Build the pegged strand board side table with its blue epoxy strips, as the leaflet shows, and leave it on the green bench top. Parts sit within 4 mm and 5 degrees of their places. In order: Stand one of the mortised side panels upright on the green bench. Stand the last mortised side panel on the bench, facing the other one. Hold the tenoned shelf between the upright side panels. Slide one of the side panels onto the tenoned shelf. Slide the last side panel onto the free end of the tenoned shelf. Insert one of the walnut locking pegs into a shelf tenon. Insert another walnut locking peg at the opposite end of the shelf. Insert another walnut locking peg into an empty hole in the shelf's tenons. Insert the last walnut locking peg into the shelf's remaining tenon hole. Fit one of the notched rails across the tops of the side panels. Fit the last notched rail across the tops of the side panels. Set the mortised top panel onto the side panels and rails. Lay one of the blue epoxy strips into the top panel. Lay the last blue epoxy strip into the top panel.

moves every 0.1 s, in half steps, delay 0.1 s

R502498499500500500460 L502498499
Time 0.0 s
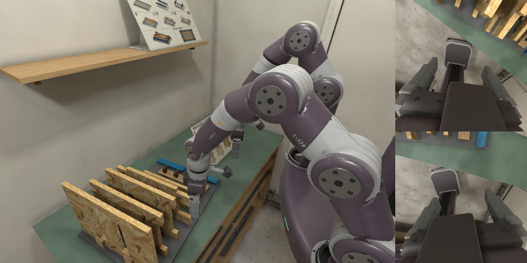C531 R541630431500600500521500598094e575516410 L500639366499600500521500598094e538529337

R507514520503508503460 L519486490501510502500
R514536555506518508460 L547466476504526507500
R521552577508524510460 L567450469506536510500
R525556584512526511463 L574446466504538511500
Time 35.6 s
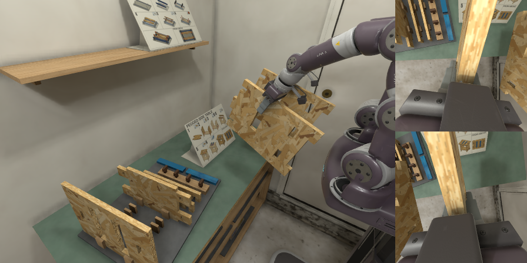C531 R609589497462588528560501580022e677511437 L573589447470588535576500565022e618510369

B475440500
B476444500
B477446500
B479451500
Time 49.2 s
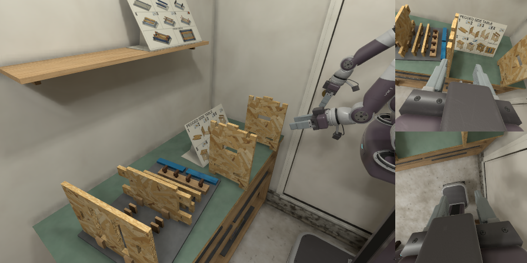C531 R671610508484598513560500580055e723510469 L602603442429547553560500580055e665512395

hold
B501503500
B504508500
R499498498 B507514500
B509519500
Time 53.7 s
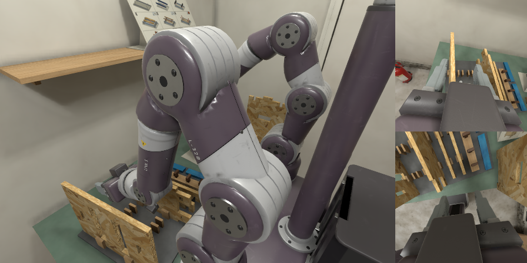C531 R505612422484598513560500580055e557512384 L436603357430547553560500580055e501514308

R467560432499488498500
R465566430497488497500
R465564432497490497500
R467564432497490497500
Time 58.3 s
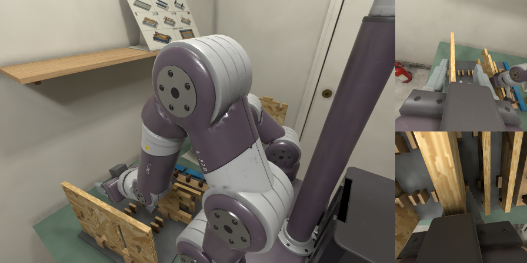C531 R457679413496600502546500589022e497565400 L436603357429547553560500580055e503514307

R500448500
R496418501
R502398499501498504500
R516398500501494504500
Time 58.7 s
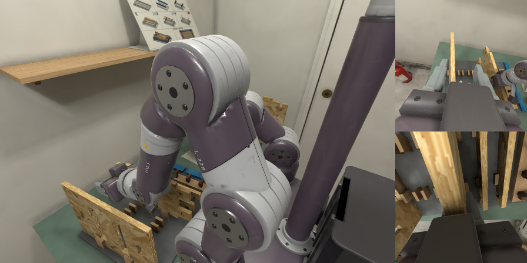C531 R457668413497600501546500589022e501554399 L436603357430547553560500580055e503514307

R530410503501490502500
R560442506502482500500
R582468509502474500500
R584482508500468498500
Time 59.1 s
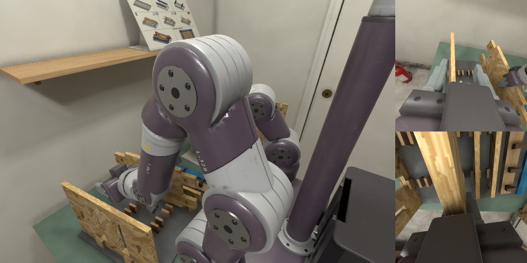C531 R467653414496600502536500593022e511541398 L436603357430547553560500580055e503514307

R567486506500466498500
R542492504502464499500
R526494502502460500500
R516494500500460500500
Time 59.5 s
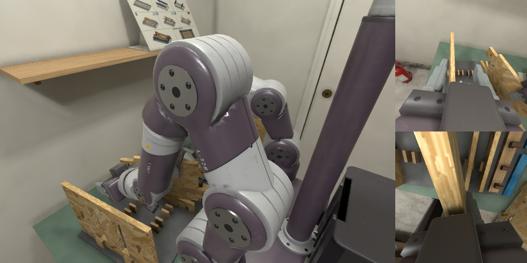C531 R479653415498600501509499600022e516537400 L436603357429547553560500580055e503514307

R514494501500462500500
R518494500502462500500
R518494500501460502500
R520494501500462502500
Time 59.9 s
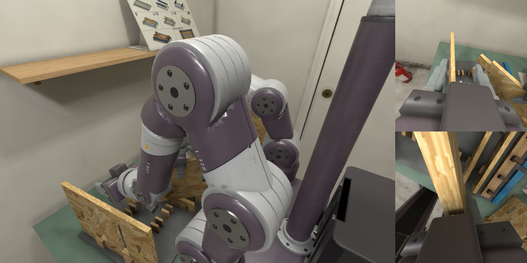C531 R482653415498600500477499597022e517537400 L436603357430547553560500580055e503514307

R518494500500462502500
R518494500502460500500
R516494500500460500500
R516494500498460501500
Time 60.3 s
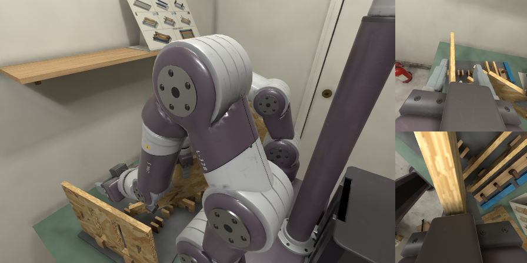C531 R486653416500600501448499586022e518536400 L436603357430547553560500580055e503514307

R516494500500462502500
R518494500502462500500
R516494500500462500500
R513494499498476501500
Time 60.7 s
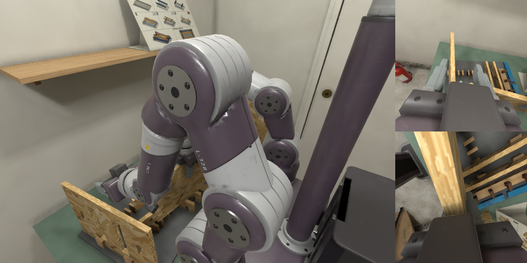C531 R489653416500600501425500566022e520535401 L436603357430547553560500580055e503514307

hold
hold
R500494498498500501500
hold
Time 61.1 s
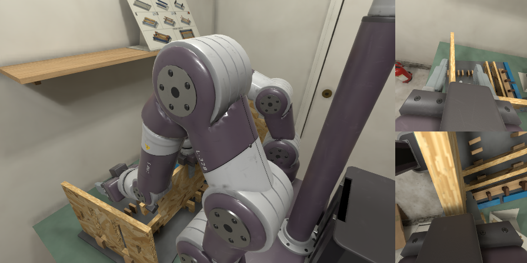C531 R490653416500600500421500561022e520535401 L436603357430547553560500580055e503514307

hold
R501494496498500501500
hold
B498499500
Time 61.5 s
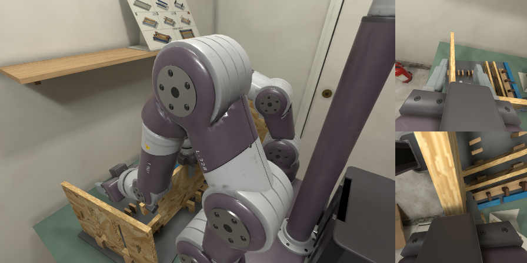C531 R490653416500600500420500560022e520535401 L436603357429547553560500580055e503514307

B491495500
B482490500
B472485500
B464480501
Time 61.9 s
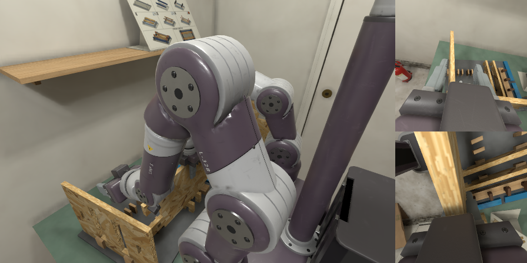C531 R493653416501600500420501560022e524535400 L438604357430547553560500580055e507514306

R511490498 B456476501
R504492501 B450473501
B445470500
B442468500
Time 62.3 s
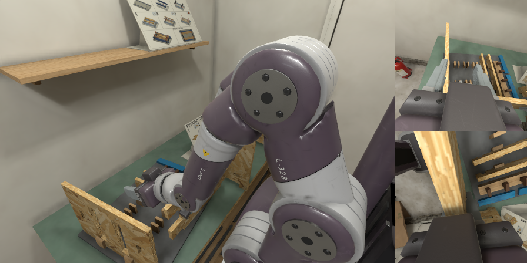C531 R518653412500600500420500560022e551535396 L464603353429547553560500580055e534514302

B441468501
B440467501
B442468501
B444470500
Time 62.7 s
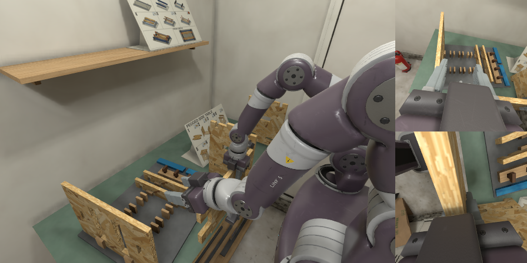C531 R546653408500600500420500560022e579535392 L492603348429547553560500580055e563514298

B450473500
B456476500
B464480501
B472484501
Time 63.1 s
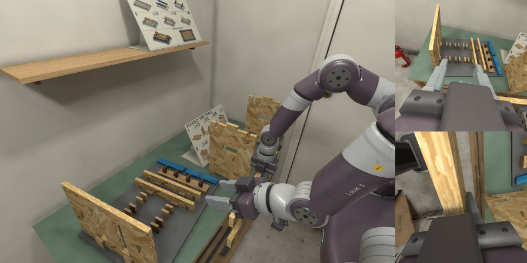C531 R570653404500600500420500560022e601535389 L516603345429547553560500580055e584514295

B481490500
B490495500
B498496500
B501491500
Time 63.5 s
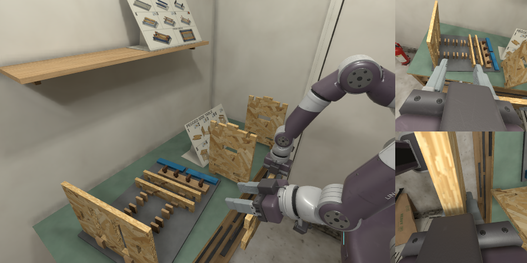C531 R578653403500600500420500560022e607535388 L524603344429547553560500580055e590514294

B501483500
B500474500
B500465500
B499458500
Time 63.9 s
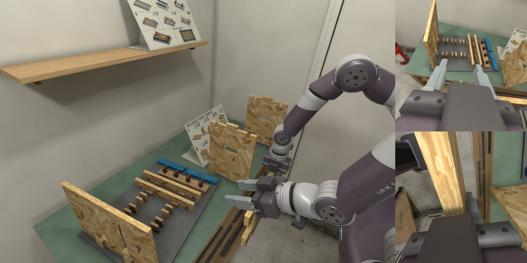C531 R581653410501600500420501560022e613535397 L527603350429547553560499580055e596514302

B500451500
B500445500
B500439500
B500436500
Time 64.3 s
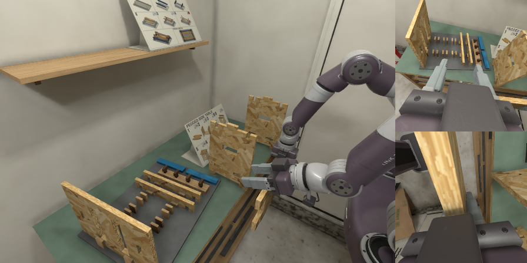C531 R595653427500600500420500560022e627535415 L541603367429547553560500580055e610514321

B500433500
B500430500
B500428500
B500427500
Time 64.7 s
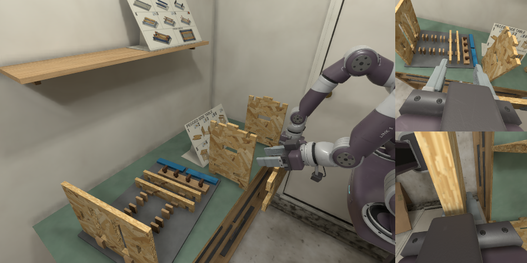C531 R610653447500600500420500560022e640535432 L556603388429547553560500580055e623514338

B500429500
B500431500
B500433500
B500437500
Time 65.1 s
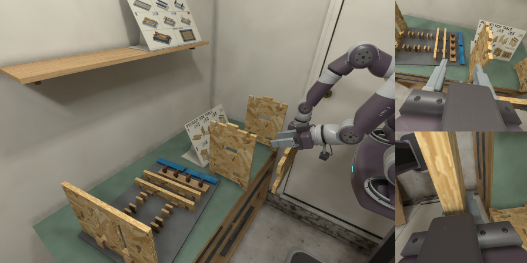C531 R628653472500600499420500560022e658535457 L574603413429547553560500580055e641514363

B500443500
B500448500
B500455500
B500461500
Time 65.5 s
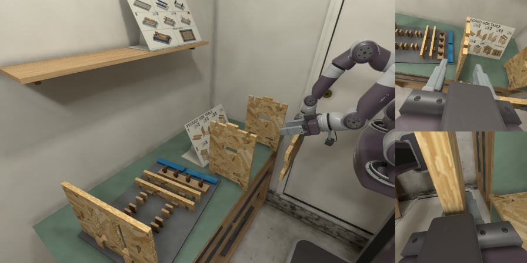C531 R645653495500600499420500560022e676535481 L591603435429547553560500580055e659514387

B500470500
B500478500
B500486500
hold
